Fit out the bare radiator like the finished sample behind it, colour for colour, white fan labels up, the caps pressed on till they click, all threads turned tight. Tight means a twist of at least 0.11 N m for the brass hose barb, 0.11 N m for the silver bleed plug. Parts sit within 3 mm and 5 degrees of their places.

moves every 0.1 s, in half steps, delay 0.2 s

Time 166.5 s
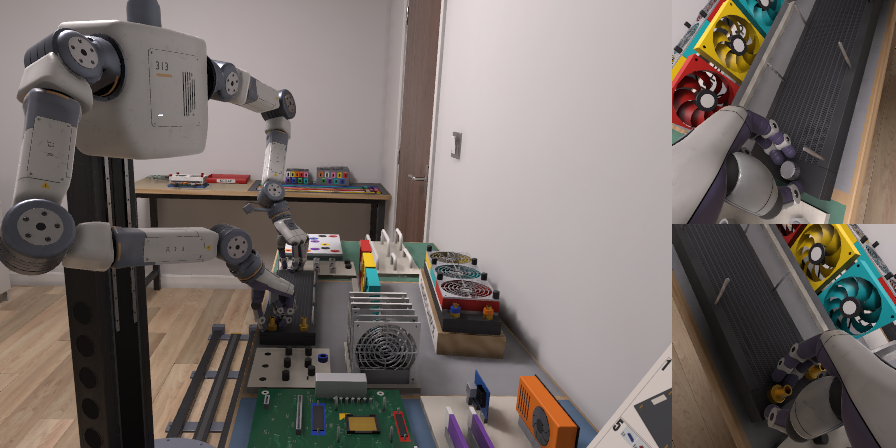C513 R465618502500600500580500560025t515527624i524566625m506566625r490540566l479539560e383556436 L467617600500600500427500568025t515474624i524434626m507433625r490460566l479461560e450504668

hold
hold
R498502500502500498500t500505500i500495500m500495500 L500500500498500496500t500496500i500506500m500505500
R498504500504500494500 L500500502496500494500
Rt500505500i500495500m500495500 Lt500496500i500506500m500505500
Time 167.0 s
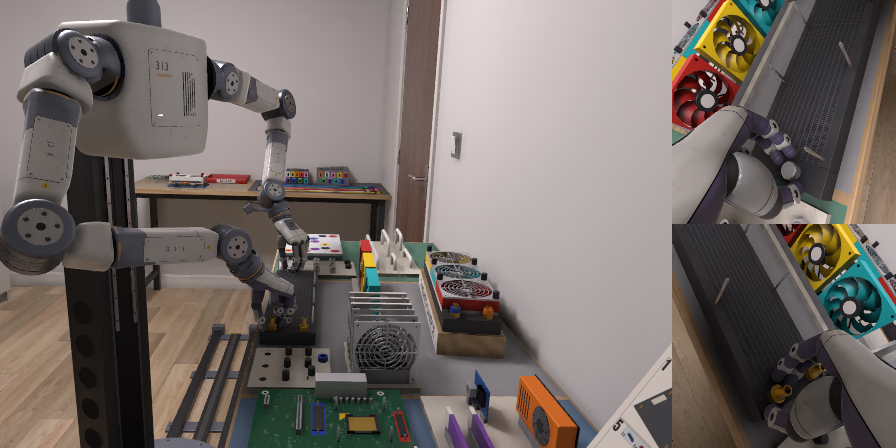C513 R465618502500600500580500560024t515527624i524566625m506566625r490540566l479539560e383556436 L467617600500600500427500568025t515474624i524434626m507433625r490460566l479461560e450504668

Rt500506500i500495500m500495500 Lt500496500i500506500m500505500
Rt500506500i500499500m500499500 Li500501499m500505500
Rt500506499m500500499 Lt499500500i499503499m500501500
Rt501508498i499495499m500495498r500500499 Lt501489496i498507497m499505497r500500499l500499499
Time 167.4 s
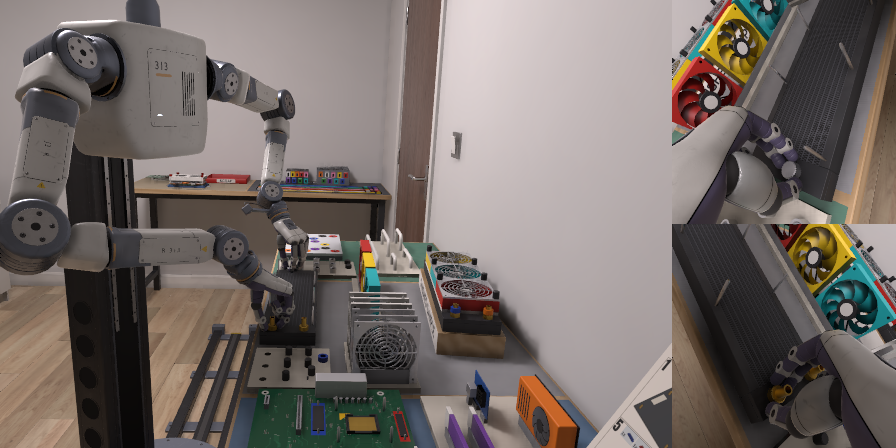C513 R465617502503600502580497560015t515531625i524561626m507561626r490540566l479539560e382556436 L467617600503600498427503568015t515469624i524440626m507439626r490460566l479461560e450504668

R500506500500502500500t502518494i498489497m499489496r500500497l500500498 L500502500498502500500t502480493i498512496m499509495r500500497l501500497
R500506500500514500500t503527489i497484494m499485493 L500502500498510500500t502480493i498512496m499510495l501499497
R498506500500526500500t503530487i497484493m499485493r500500497l501500497 L500500502500518500500r500500497
R498504500500532500500t504530487i497484494m499485493r500500497 L500500500500522500500t502480493i497512496r500500497l501500498
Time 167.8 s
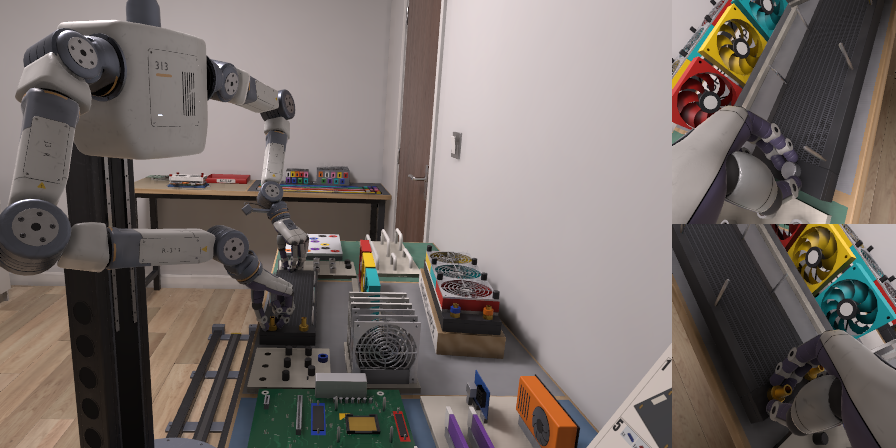C513 R465617502503600502581497559012t515533625i524560626m506560625r490540565l479539558e380557437 L467617600503600497428504569012t515468624i524441625m506441625r490460564l479461558e450504668

R500504500500534500500r500500497l501501498 L500500500500524500500t501480493r500500497l500500498
R500504500500536500500t507529487m499484492r500500497l500500498 L500500500500526500500t501479492i497514495m500510495r500500497l500500498
R500504500500534498500e474522541 L500500500500524500500t501476490i497515494m500511495r500500497l500500498
R500504498500534500500r500500497l500500498 L500500500500524500500t500474489i497517493m500512494l500499498
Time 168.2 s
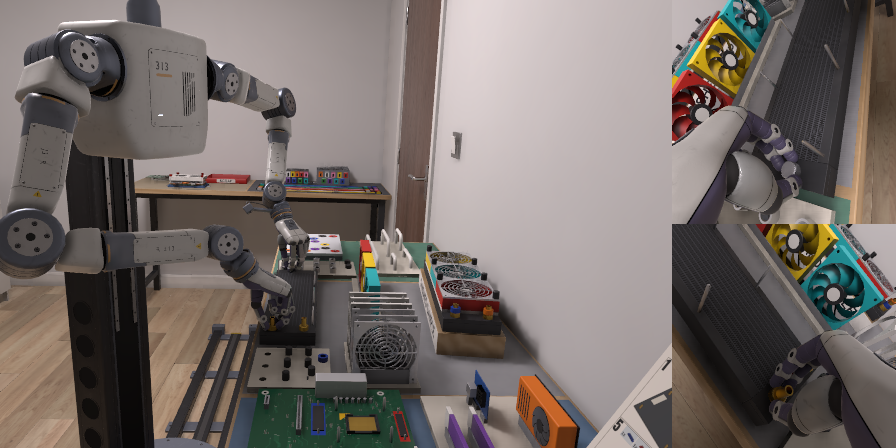C513 R465617503503600501592497538010t511534624i523558625m506560626r490540561l479540555e374562445 L467617600502600497440504580011t517467624i524441626m506441625r490460561l479460555e450502668

R500504498500536500500 L500500498500524500500r500499498l500499498
R500504498500536500500t512529488i498487495m499483492r500501498l500501498 L498500498500526500500t498474489
R500504498498536500500 L498500498500524502500m499510495l500499499
R500504498498532500500 L496500498500522502500t496474489r499499499l500499499
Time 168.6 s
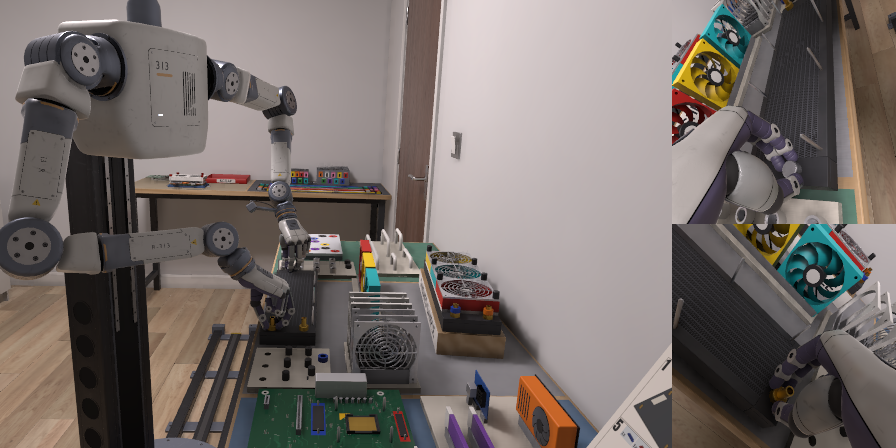C513 R465618503504600501599496515009t508534623i523556625m506561626r490540558l479540553e369567454 L468617601502600497456504589011t519467624i524440626m506442624r490460558l479459552e451501668

R500504498500528500500t515529488r499501499l500501499 L496500498500520500500
R500504498500524500500 L498500498500516500500
Lt494475489i497518493r500498499
Rt517529488i495488495r500501499 L498500498500504502500
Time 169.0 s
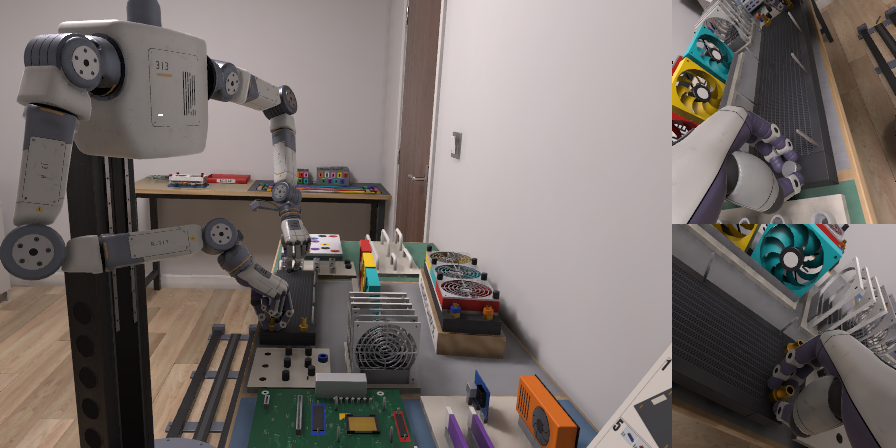C513 R465618503504600500600496494007t508535623i525555625m504560626r490541557l478541552e366570463 L467617601502600497470504595010t520466623i524440626m505443624r490459557l478458551e451501668

Lt492475489
Rt518529488i496487494r500502499
hold
R500504498500508500500 Lt491475489
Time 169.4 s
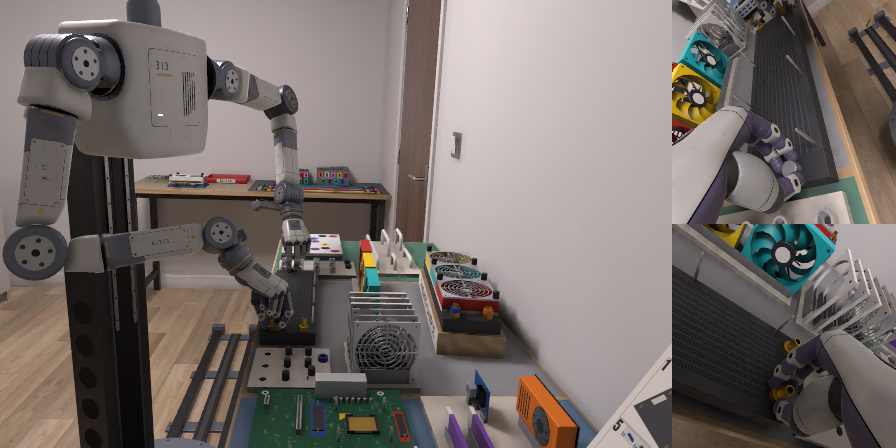C513 R465618503504600500599496490008t508535623i524557625m504560626r490542556l478541551e366570464 L468617601501600497472503596009t520466623i524440626m505443624r490457556l478458551e452501668

R500504498500520500500t519529487i496485493
R500504498500524500500 Lt490475489
R500504500498516500500
Rt520529487i495484493 Lt489475489
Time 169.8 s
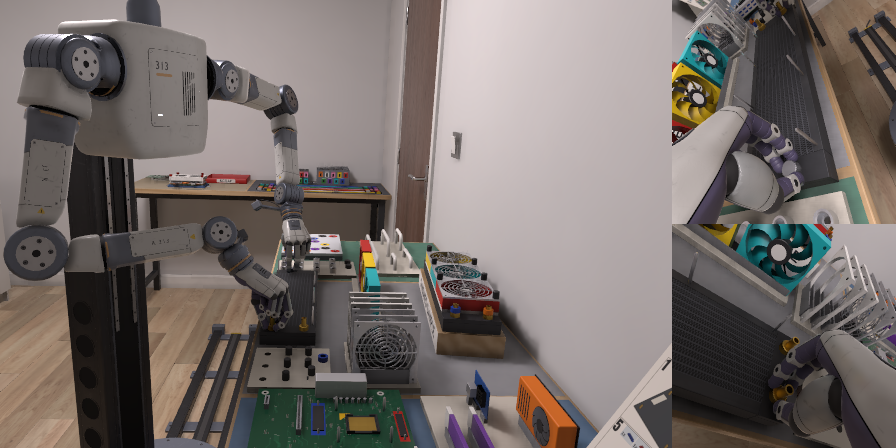C513 R465618503504600500598496482007t508535623i525557625m504559625r490543556l478542551e365571468 L468617601501600497472503596009t520466623i524440626m505443624r490457556l478458551e452501668

hold
R500504498
R500504498500506502500 Lt488475489
R500504498500516502500
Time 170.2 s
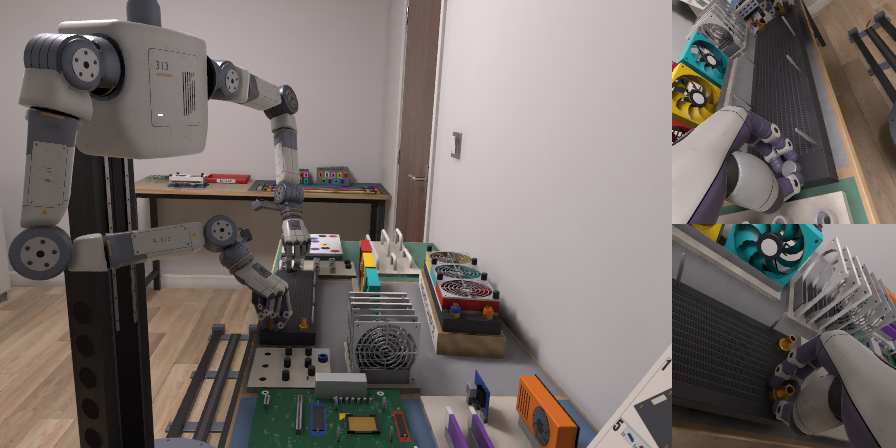C513 R465618503504600499598496479008t508535623i523558625m504559625r490543556l478542551e365571470 L467617601501600497472503596010t519466623i524440626m505443624r490457556l478458551e452501668

R500504498500522500500e499506526
R500504498500526500500
R500504498500522500500e507504516
R500504498500514500500
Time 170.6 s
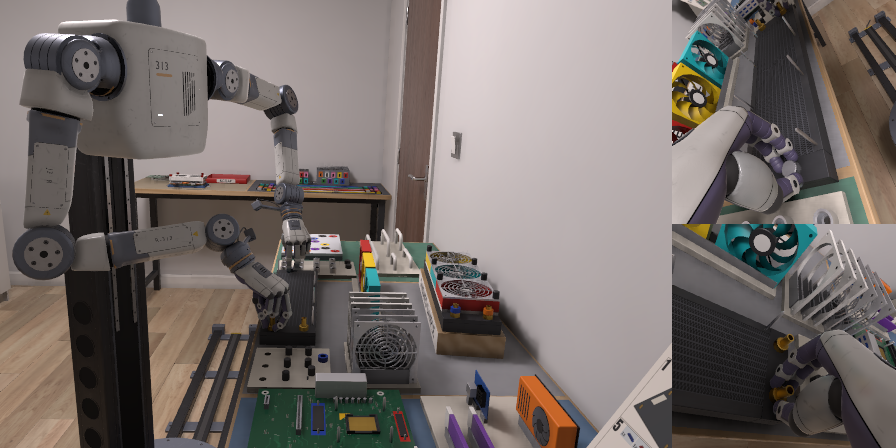C513 R465618503504600499595496469008t508535623i523558625m504559625r490543556l478542551e365572474 L467617601501600497472504596010t518466624i524440626m505443624r490457556l478458551e452501668

hold
Lt501480492i497519492m501508496
Lt514486495i497517494m500511495
R498504494
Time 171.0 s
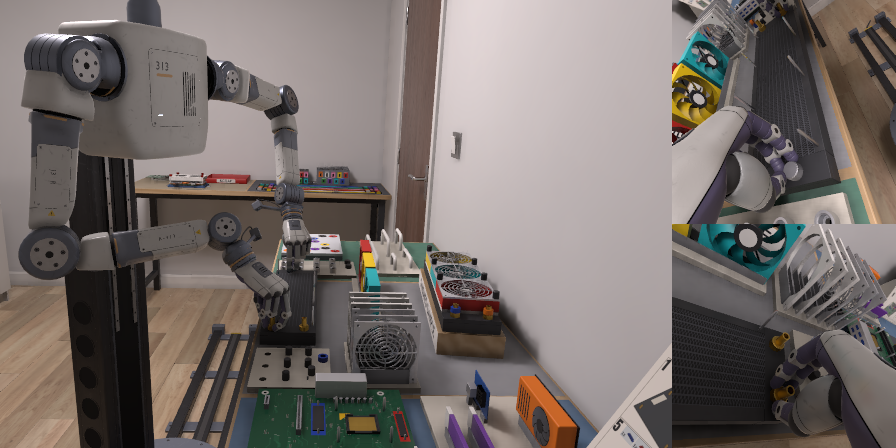C513 R465618503504600499593496462009t509535624i522557625m504560626r490543556l478542551e366572475 L468617600501600496472504596000t503453618i523444625m505444623r490457556l478458551e452501668

Lt513486495m499512495
Rt514522492i498488495m501487494 Lt512485494i496516493m499513494
Rt504506499i500497499m501496499 Lt512485494i496517493
R500502494t500499500i500501500m500501500 Lm499515493
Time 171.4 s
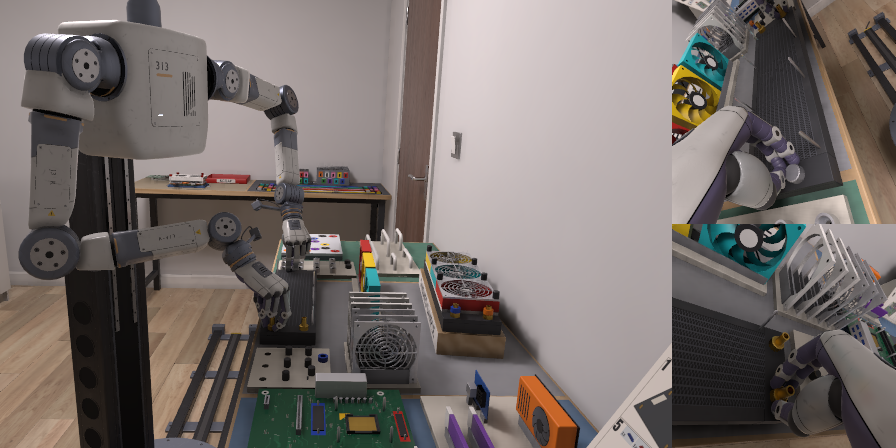C513 R465618504504600499593496462009t510534624i523557625m504560626r490543556l478542551e366572475 L468617600501600496472504596000t506452618i524445626m506444625r490457556l478458551e452501668

R500502494500504502500t500497500i499504500m499503500 Lt511486494
R500502494500502504500t501495500i500505500m499505500 Lt511485494i495516493
R500500496500496506500t503494500i500506500m501505500r500499502l500499504
R500500498500486504500t504495500i500506500m502503499r500498506l500499503 Li496516493m497516492
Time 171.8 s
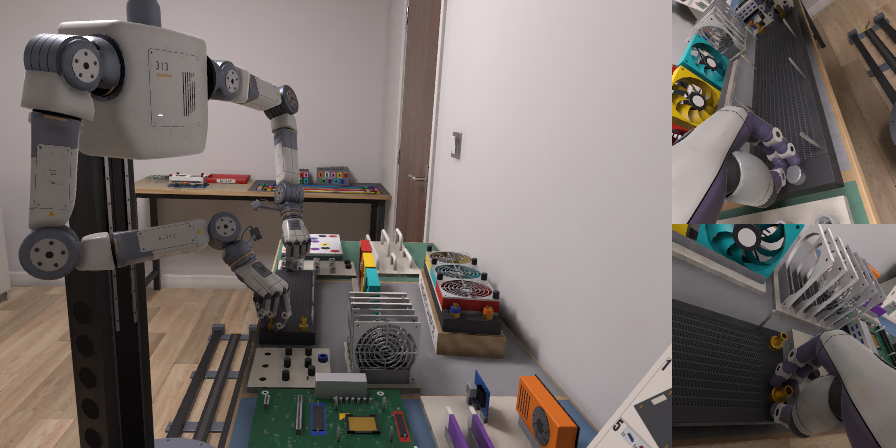C513 R465617503503600500592497461015t510531624i523561626m504562626r490543556l478542551e367572475 L467617599501600496473504596000t507451619i525447625m508444625r490457556l478458551e452501668

R502498500500462502500i500503500r500499504l501498506
R502498502500438500500t502501500r500498506l501499504e514478409 Lt511484493
R500498500500426500500i501499500m501500500r500499505l500500503 Li493512495m495517492
R498500500502424500500r500499503l500500502
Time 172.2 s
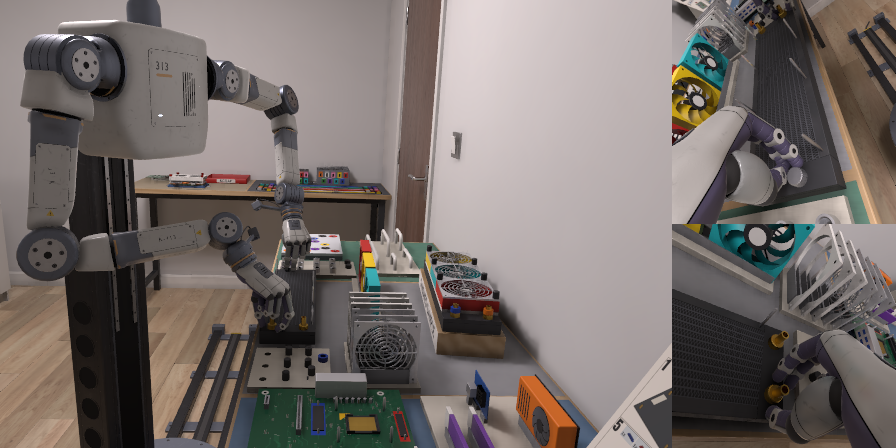C513 R465617502500600499598500480025t514526624i523567626m506566625r490542561l478539556e368570464 L468617599501600496473504596000t509450619i527451624m510443626r490457556l478458551e452501668

R500500502502424502500r500500502
R500500500502432502500 Lt508484492i494510496m495518491
R502500500502458500500
hold
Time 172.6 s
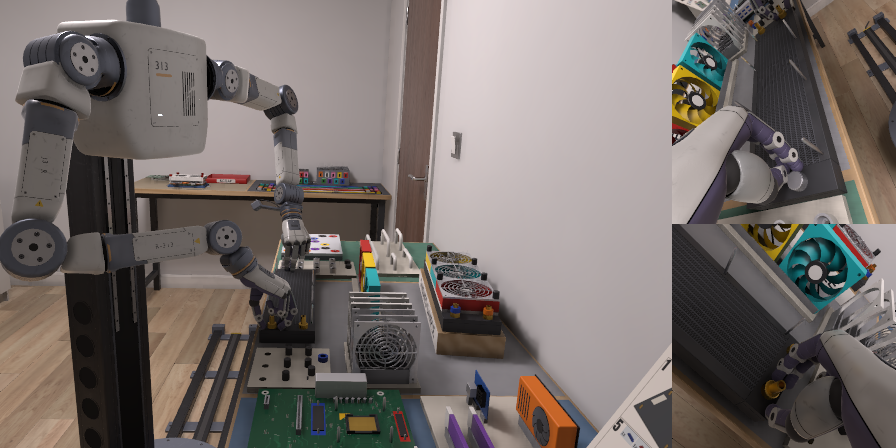C513 R465617502500600499594500534023t515528624i524566626m506566625r490540565l478539559e377562444 L467617600501600497472504596000t510450620i526454624m510443626r490457556l478458551e452501668

Lt506484492i495510495m501518491
R498500502500500500500 Lt504486493
hold
Lt502486493
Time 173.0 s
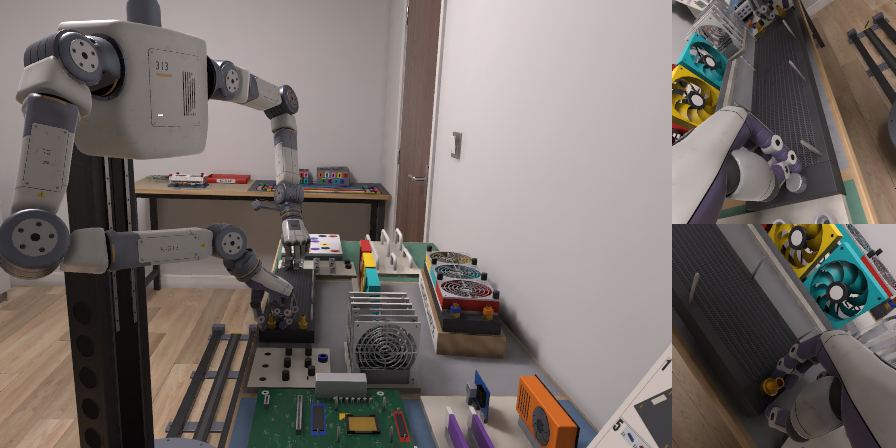C513 R465618502500600500589500545023t515528624i524566626m506566625r490540566l478539559e378560442 L467617600501600497473503596000t516447619i525454624m505450624r490457556l478458551e452501668

Lm498513493
Ri499499499 L500500500t501488494i494510496m498511494
Lt499501498i497502499m499502497r500500503l500501501
Lt496516503i499490502m498491501r500503505l501502505
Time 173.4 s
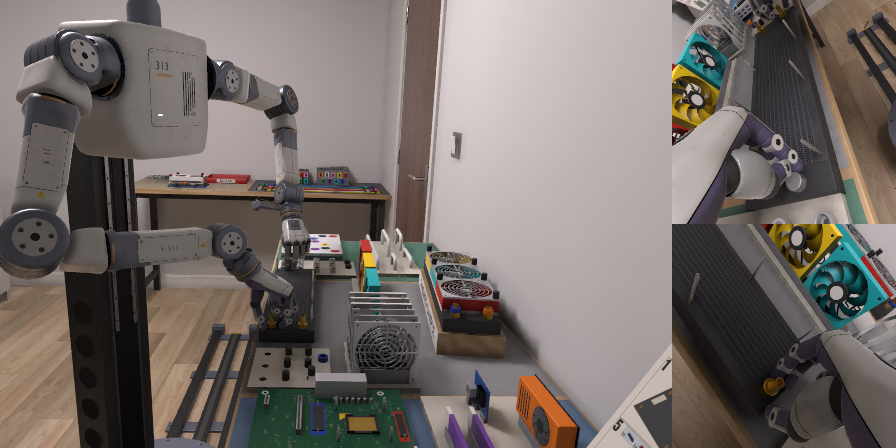C513 R465618502500600500589500545024t515528624i524566625m506566625r490540566l478539559e378560442 L467617600501600497472503596000t518447620i526453625m508451625r490457556l478458551e452501668

Lt496522503i501487502m498485502r500503508l501503506
Ri500499500 Lt497521504i502489502m499486503l501501506
Lt497521504i503486502m500487504r500500504
Lt498518504i502490501l500500502
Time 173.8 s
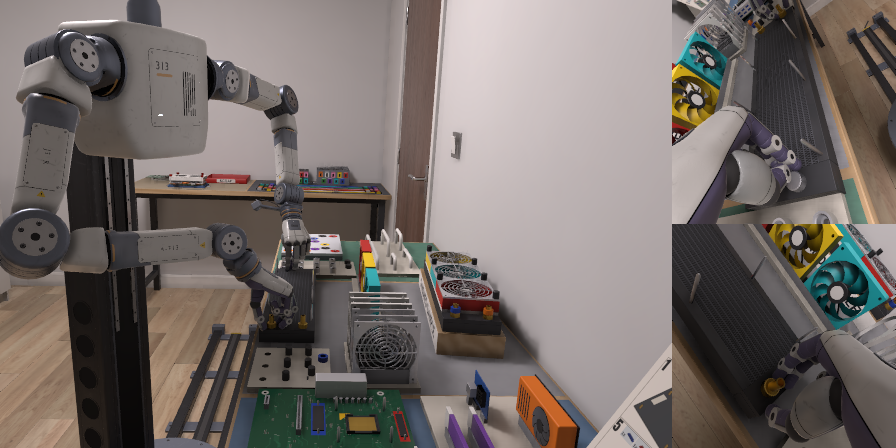C513 R465618502500600500589500545024t515528624i523566625m506566625r490540566l478539559e378560442 L467617599501600496472504596000t514453618i525448626m505441625r490460564l479461557e452501668

Lt499518505i501491501m500499500r500500501l500500501
Ri500498500 Lt500519507i500492501r500500501
Lt501521507i500492500m501501499
Ri501498500 Lt501523508i500493500
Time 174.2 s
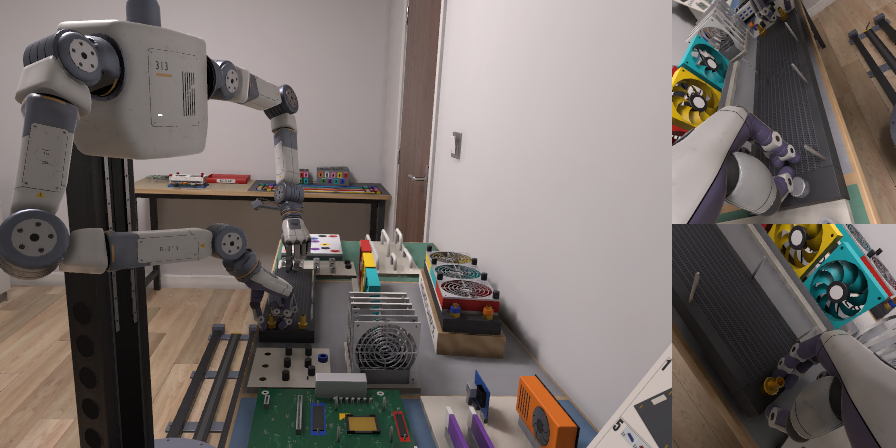C513 R465618502500600500589500545024t515528624i523566625m506566625r490540566l478539559e378560442 L468616599501600496472504596005t515458619i525441628m505437626r490460566l479461559e452501668

Li500495500
Lt501522506i500495499
Lt502523505
Ri499497500 Lt502525505i500497498
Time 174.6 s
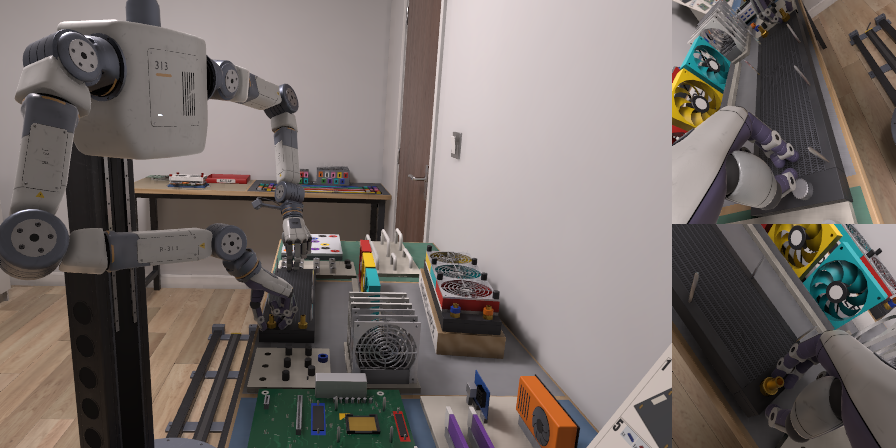C513 R465618502500600500589500545023t515528624i524566626m506566625r490540566l478539559e378560442 L468616598501600496472504596007t515459623i524437629m506437625r490460566l479461559e452501668

Lt502526505i499502498
Lt501528504
Lt501530503
Ri500498499 Lt501531503
Lt501532503
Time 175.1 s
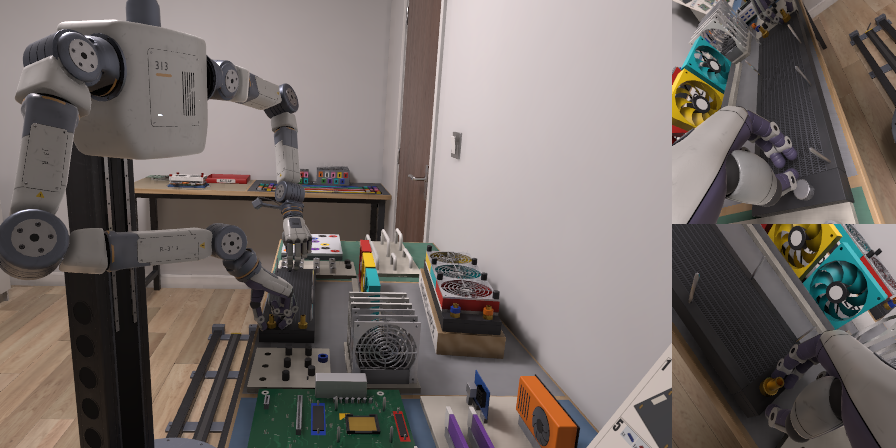C513 R465618502500600500589500545023t515528624i524566626m506566625r490540566l478539559e378560442 L468616598501600496472504596009t516461623i524438626m506437625r490460566l479461559e452501668

Lt501533503
Lt500534503
Lt500535503
Lt500536503
Ri499497499 Lt500538502
R500500504 L491514518t500544500i500494500m500494500
R502498506 L491510518
R502498510 L489500518t500542500
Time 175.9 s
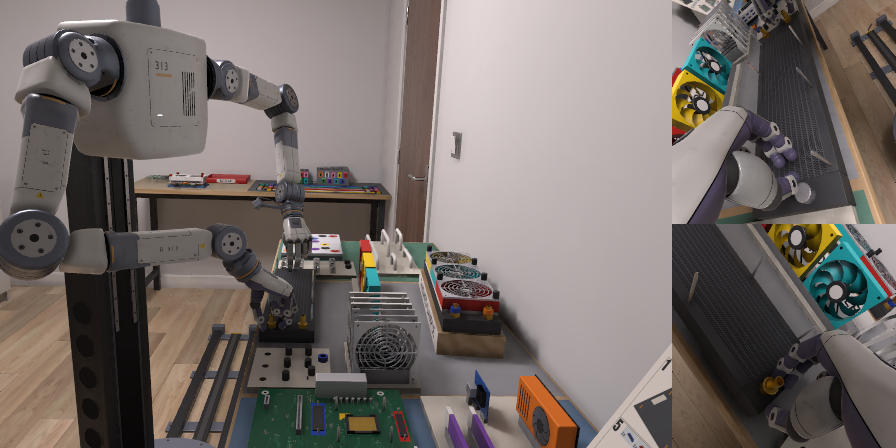C513 R465618502500600500589500545023t515528624i524566625m506566625r490540566l478539559e378560442 L469615597502600495472505596013t516465623i523437626m506436625r490460566l479461559e452501668

R499498518 L489488518m500499500
R495498520 L491472516
R495498516i500499500 L500448502t499491501
R496500504i500502500 L500434506t499475501
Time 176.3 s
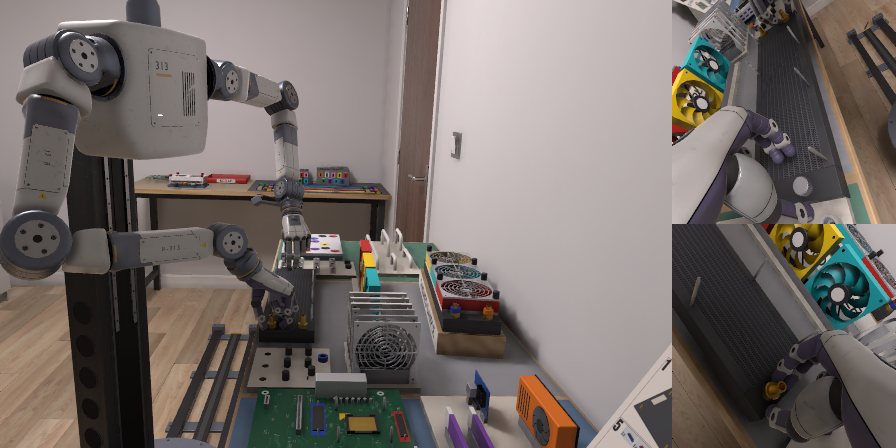C513 R465617505500600500589500545022t514527624i523563625m506566625r490540566l478539559e378561444 L467612600500600497472503596057t516504624i524432626m506432625r490460566l479461559e452496668

Ri500502501 L498436510t499474500
L499450512
L500476508
L500496504
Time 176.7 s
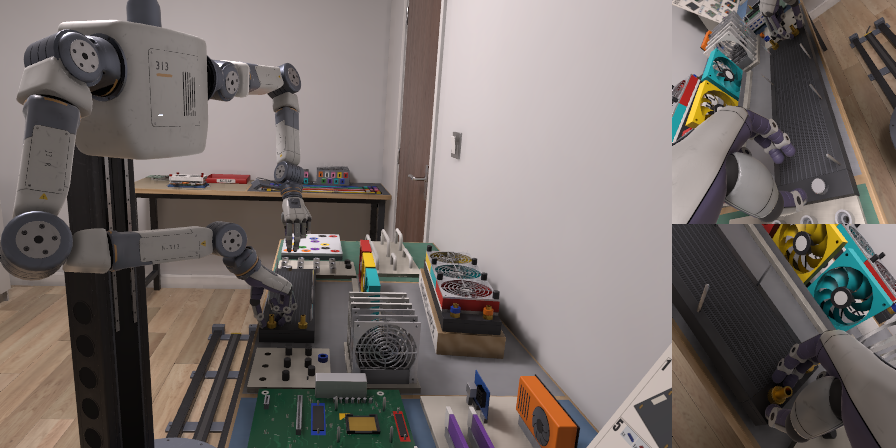C513 R464617505500600500589500545023t515528624i523565626m506566625r490540566l478539559e378561444 L467599602501600497473503596031t515477625i524432626m506432625r490460566l479461559e454481668

Lt500499500
Lt500499500
hold
hold
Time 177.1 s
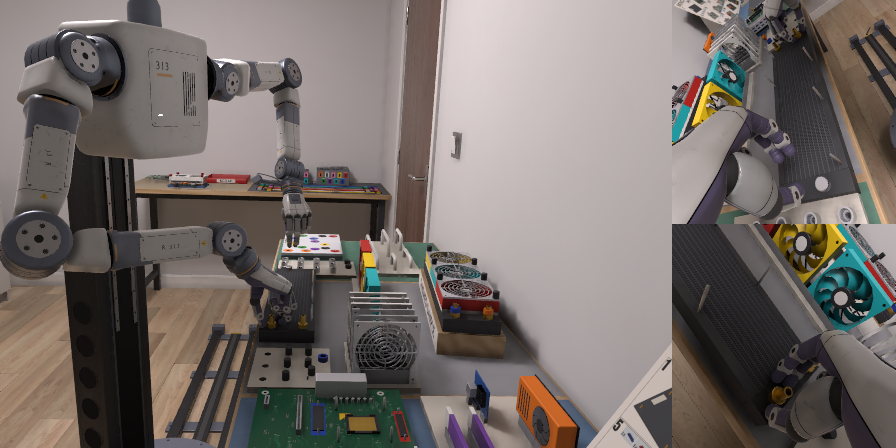C513 R464617506500600500589500545023t515528624i523565626m506566625r490540566l478539559e378561444 L467599602501600497472503596029t515475624i524432626m506432625r490460566l479461559e454481668

hold
R500500500
hold
hold
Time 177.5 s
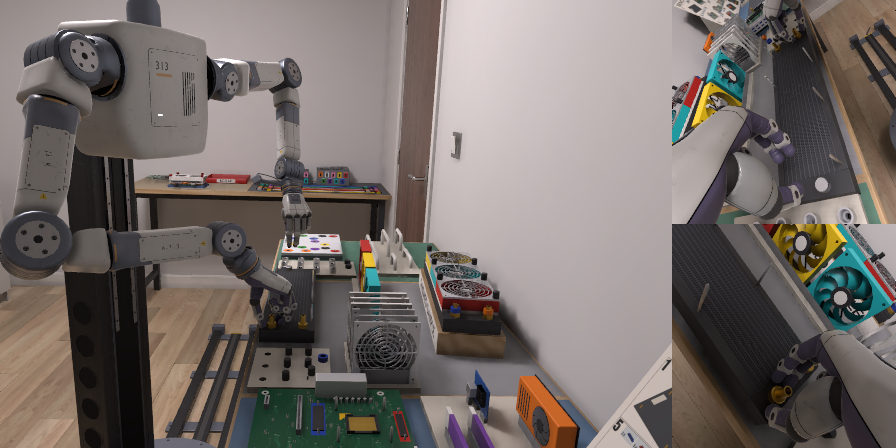C513 R464617505500600500589500545023t515528624i523565626m506566625r490540566l478539559e378561444 L467599602501600497472503596028t515475624i524432626m506432625r490460566l479461559e454481668

R498502498500500496500t500504500i500494500m500495500
R496504496502498494500
Rt500504500i500494500m500495500
R500504500502500498500t500504500i500498499m500499500
